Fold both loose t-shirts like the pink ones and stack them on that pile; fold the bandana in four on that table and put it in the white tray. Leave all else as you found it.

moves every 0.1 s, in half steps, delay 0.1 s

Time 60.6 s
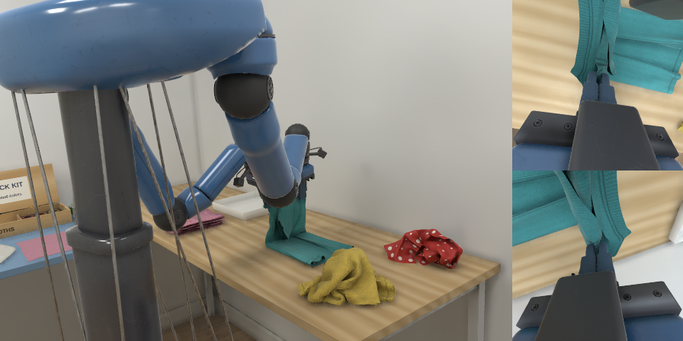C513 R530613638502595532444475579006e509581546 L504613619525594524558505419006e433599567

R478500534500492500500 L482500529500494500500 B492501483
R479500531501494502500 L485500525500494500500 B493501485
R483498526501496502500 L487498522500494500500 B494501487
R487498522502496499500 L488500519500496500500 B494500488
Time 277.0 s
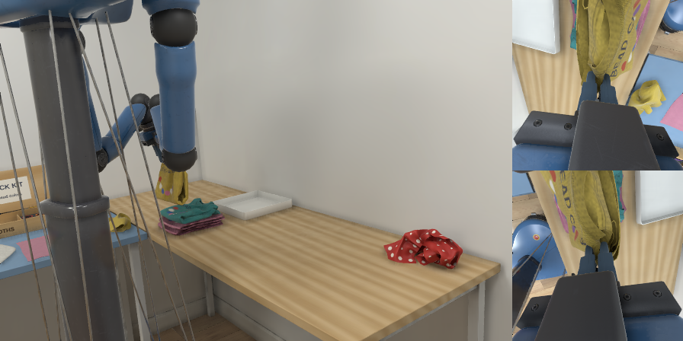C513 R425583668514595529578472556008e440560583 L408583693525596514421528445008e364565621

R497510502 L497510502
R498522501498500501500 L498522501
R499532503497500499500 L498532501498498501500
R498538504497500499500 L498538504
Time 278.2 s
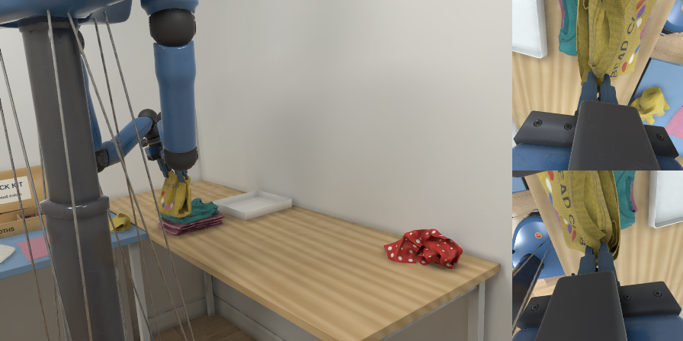C513 R428599672511597522579478557008e442560584 L410599697521598508421522443008e364565622

R532516523494500506500 L532516523496498505500
R528518520496500505500 L528518520497498506500
R524520516495500508500 L525520518495500508500
R523522515495500508500 L523522515495500508500
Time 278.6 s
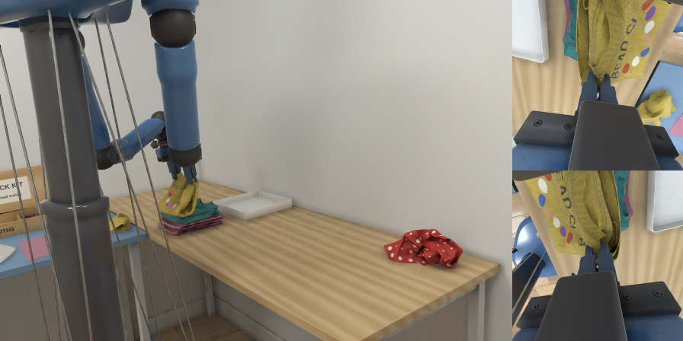C513 R434603678506598519580484558008e444559588 L417603702516599505420516442008e369563630

R523524515495500508500 L520524514495500508500
R522526513493500509500 L520526514495500508500
R519528512495500508500 L520528514495500508500
R516528511495500508500 L517530513495500508500
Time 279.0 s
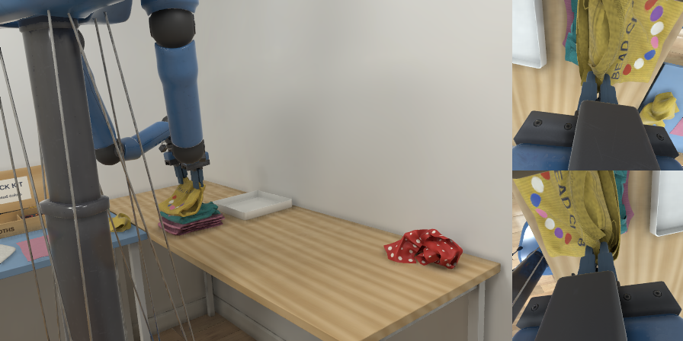C513 R439609681500599514581492558008e446557593 L422609705510600501419508442008e374561636

R515532510495500508500 L513530511495500508500
R515532510495500508500 L512530509495500508500
R512532509495500508500 L511532507494498506500
R510534506497500506500 L510534506494498506500
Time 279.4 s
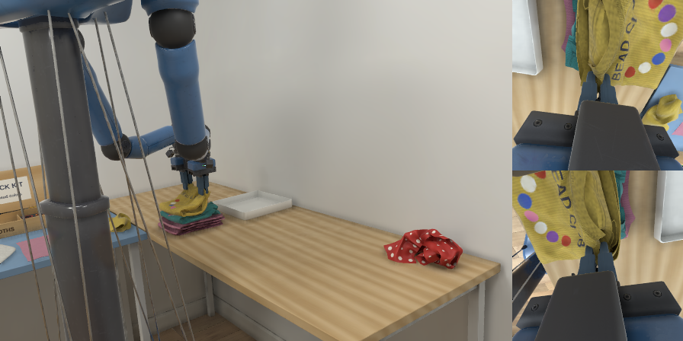C513 R442616683494599510581499558008e449555597 L425616708504600496419501442008e378559642

R508534505497500506500 L509534507495500508500
R505536504494500506500 L505534504497500506500
R505532504494500506500 L504532502497500506500
R503528501496500505500 L504528502496500505500
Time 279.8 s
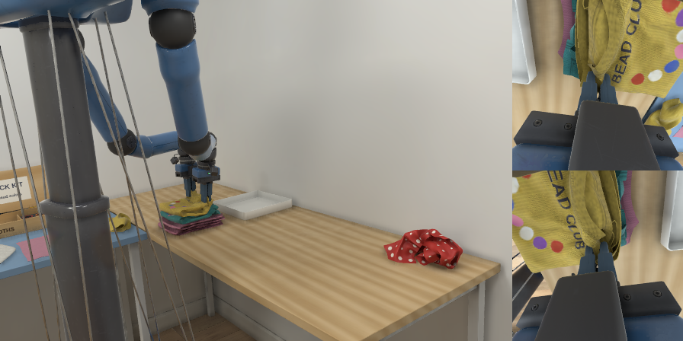C513 R444624684489599506581505558008e450553601 L426624709499600493419495441008e382556647

R500520500498500504500 L502522499498500504500
R500514500499500503500 L500514500499500503500
L499508498
hold
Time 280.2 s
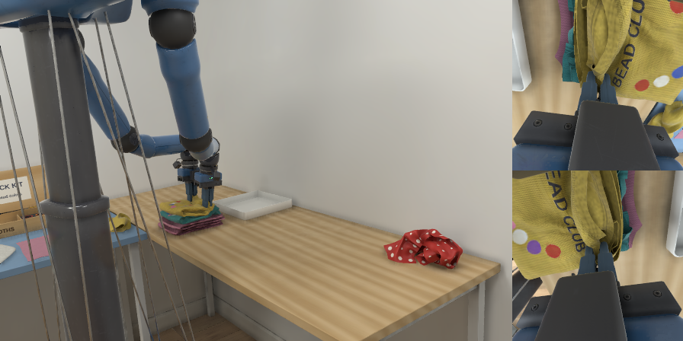C513 R444629685486599505581508558008e451551604 L427629709497600491419492442008e385554650

hold
hold
hold
R500502500
hold
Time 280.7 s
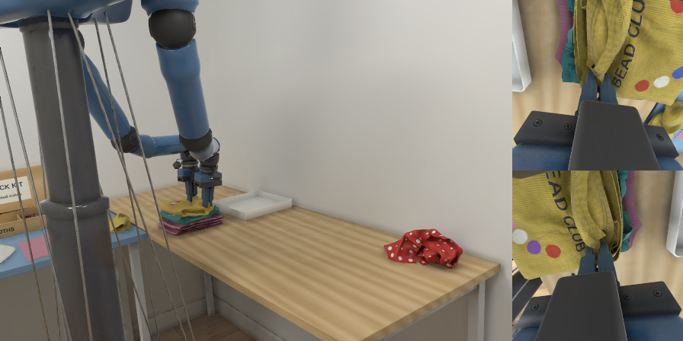C513 R444629685487599505581508558008e451551604 L427629709497600491419492442008e385554650

hold
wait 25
R499502498
R499504498
L500502500
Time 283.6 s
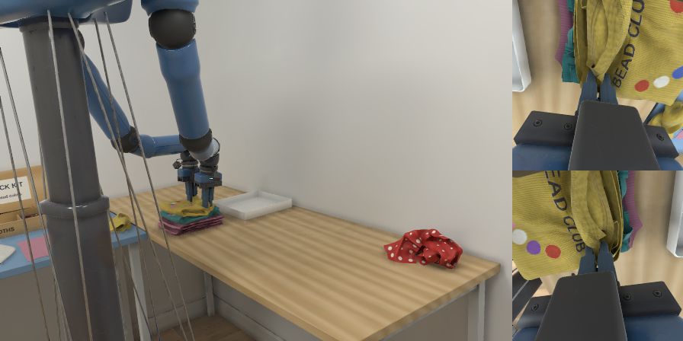C513 R444629684487599505581508558008e451551604 L427629709497600491419492442008e385554650

R500502500
R500502500
R500502500 L499502498
R500502500
hold
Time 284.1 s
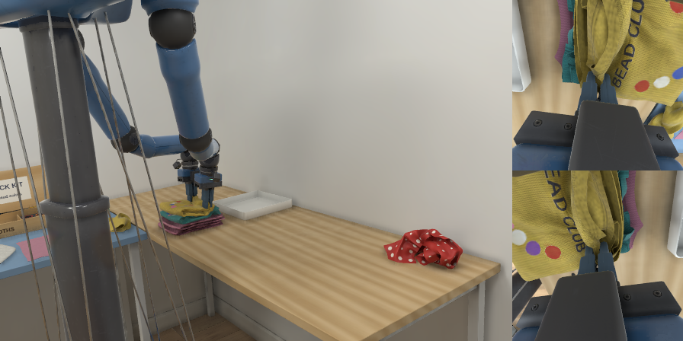C513 R444630685486599505581508558008e451551604 L427629709497600491419492442008e385554650

R500502500 L498502501
hold
L500502500
hold
hold
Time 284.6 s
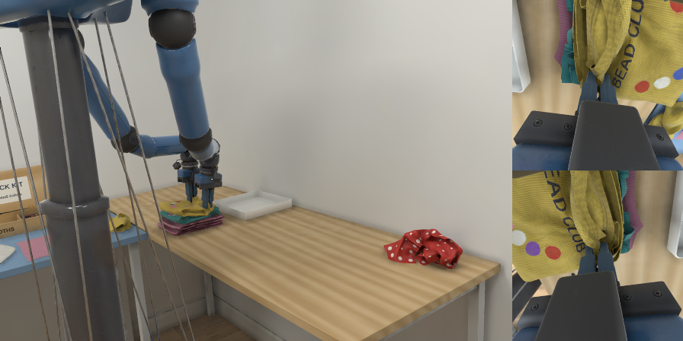C513 R444630685486599505581508558008e451550605 L427629709497600491419492442008e385554650

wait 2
R503502501500500500508 L501500502498500501510
R505502504500500500516 L505500504498500501516
R508500505 L508500505
R508500505500500500524 L508502505500500500524
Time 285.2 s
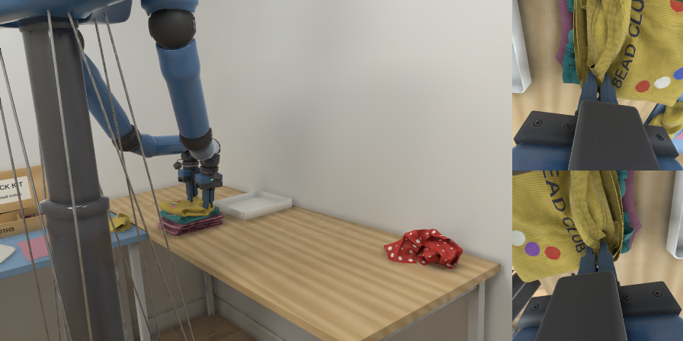C513 R445630685486599505581508558009e451550605 L427629710497599490419492442008e386553651

R508500505 L506502506
R506500506500500500509 L506500506500500500515
R505500504 L506498503
R506500503500500500508 L508498505500500500508
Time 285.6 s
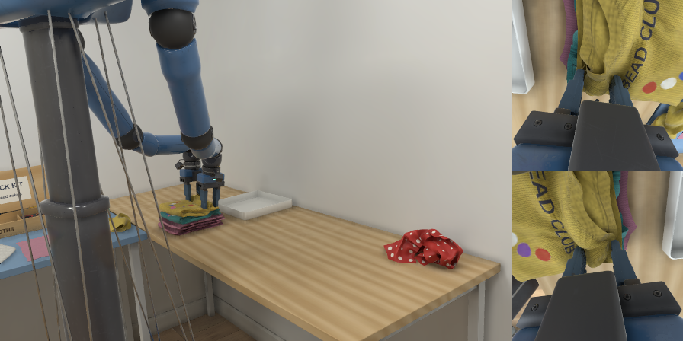C513 R447630686486599505581508558040e452549607 L429630711496599490419491442040e387552652

R508500505 L508500505
R506500506500500500508 L506500503500500500508
R505500504 L505500504
R506500503500500500509 L506500506502500499508
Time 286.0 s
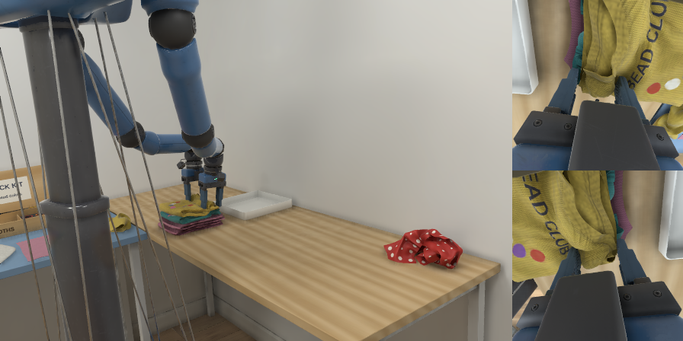C513 R448630687486599505581508558055e453548608 L430630712496599490419491442056e388550654

R506500503 L508498505
R505500504 L506498503
hold
R501496502 L500498500
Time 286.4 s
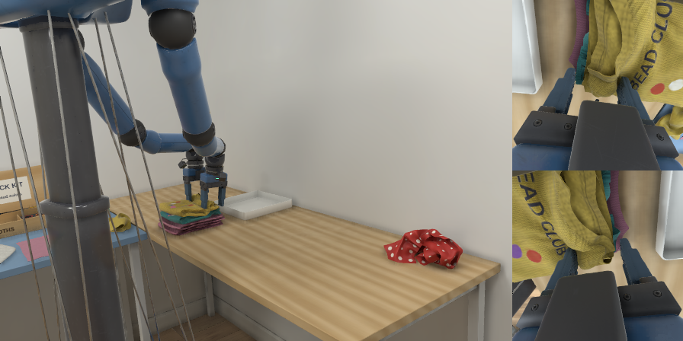C513 R449630688486599505581509558064e453547609 L432629713497600491419492442064e389549655

R499480498 L497482499
R495460496 L495460496
R491438493 L491436493
R489418490 L489418493
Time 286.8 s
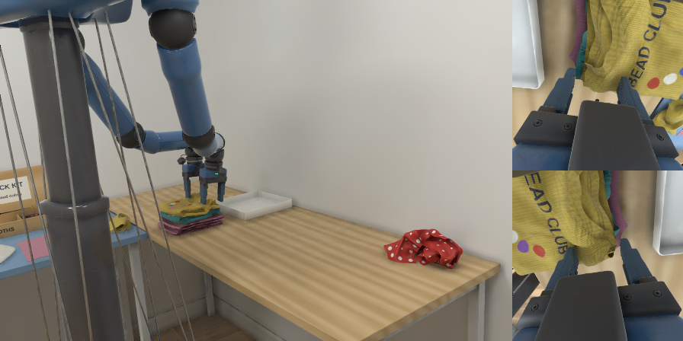C513 R449624688486599505581508558064e453549607 L431623712497600491419492442064e388551653

R487406489 L487408489
R486404492 L487404489
R489418493 L489416493
R492438495 L492438495
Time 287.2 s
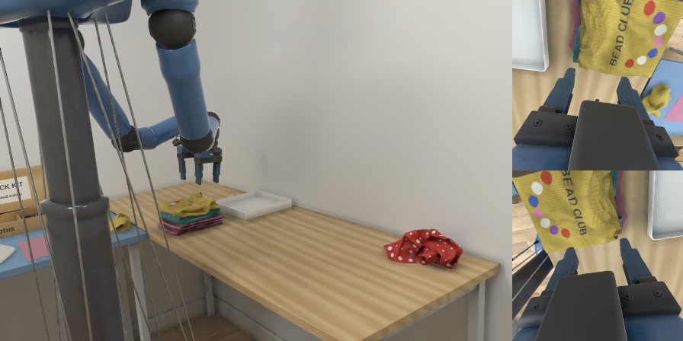C513 R446604686486599506581508558064e452551603 L428603710497600492419493442064e385553650

R496466498 L496466498
hold
hold
hold
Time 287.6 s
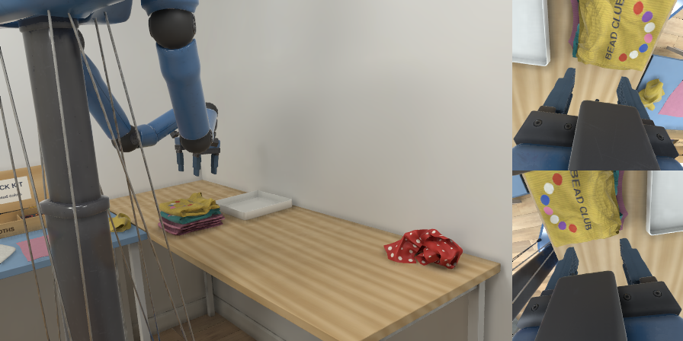C513 R445597685486599505581508558064e451551603 L428597710497600491419492442064e385553650

hold
hold
B501494494
B502484484
B503472473
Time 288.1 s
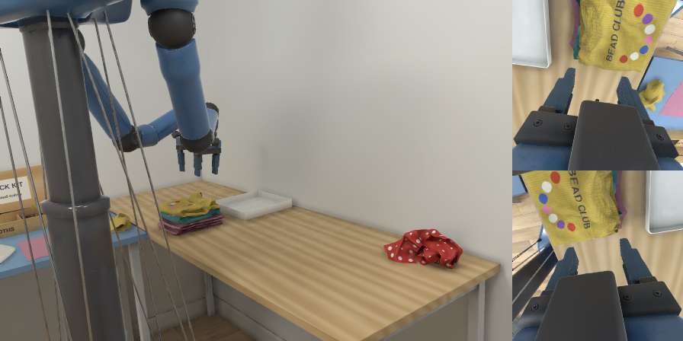C513 R448598684487599505582508557064e452551603 L430597709497600491418492443064e387553650

B503462463
B503453454
R509498492 B504445447
L503496494501500502500 B504440442
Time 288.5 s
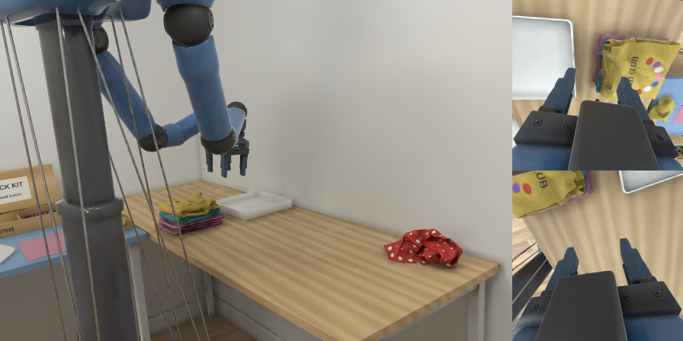C513 R478598668487599506588508547064e470551589 L464597695496600491412492453064e409553643

B504437438
B503437437
B503438438
B503440440
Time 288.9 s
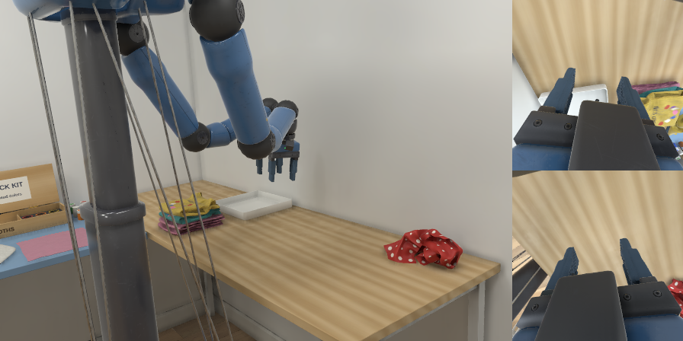C513 R520598635488599509595509529064e496551560 L511597664493599492405491471064e447553624

B504444444
B504451450
B503459459
B503468469
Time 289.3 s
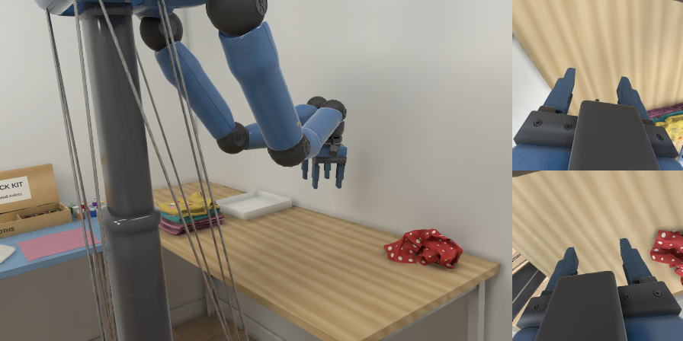C513 R551598600490599511599509513064e515551529 L547597630492599494401491487064e478553601

B502479479
B501491490
hold
hold
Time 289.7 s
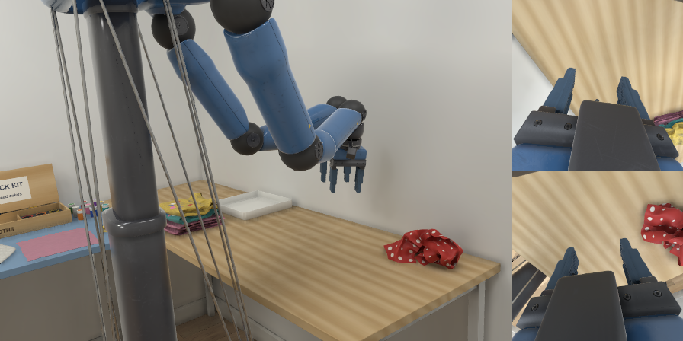C513 R559597588490599512599509508064e521551516 L556597618492600495401491492064e489553590

hold
L502500499
hold
hold
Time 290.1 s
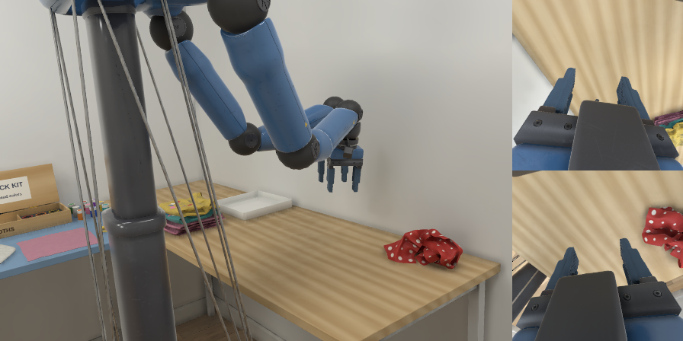C513 R558598591491599511599508508064e521551517 L555597621492600494401492492064e489553591

hold
hold
hold
hold
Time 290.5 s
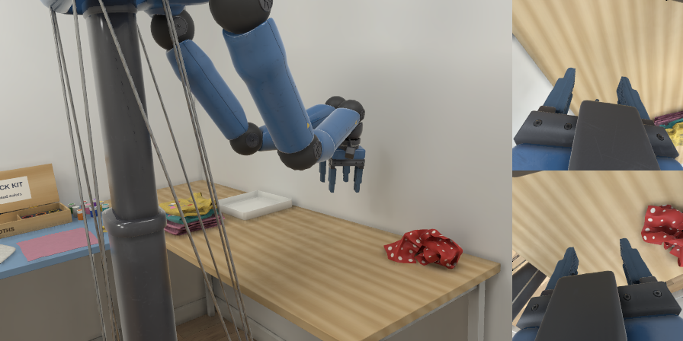C513 R558597589491599511599508508064e521551516 L556597619492600494401492492064e489553591

R500504500 L500504500
R501514497e500514500 L501512497e500514500
R501524497e500528500 L501524497e500528500
R499536498e500538500 L499536498e500538500
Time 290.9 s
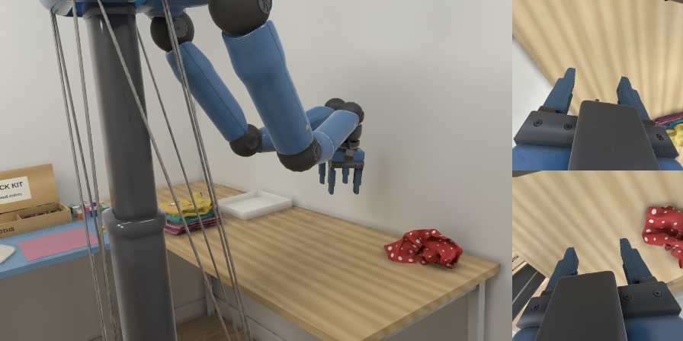C513 R558600589491599511599508508064e521552516 L556599620492600494401492492064e489554591

R501544502e500540500 L500546500e500540500
R500552500e499542498 L499552503e499542498
R500544500e500540500 L501546502e500540500
R500540500e500540500 L500540500e500540500
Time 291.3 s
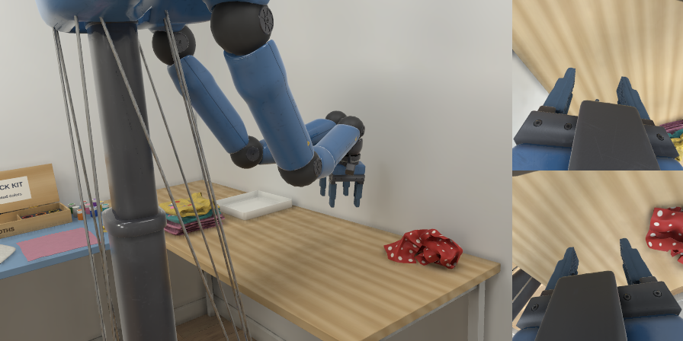C513 R558610589491599511599509508064e521561516 L556610620492599494401492492064e489563591

R500538500e500540500 L499536498e500540500
R499538498e500540500 L499538498e500540500
R500536500e500540500 L500536500e500540500
R500538500e500540500 L500538500e500540500
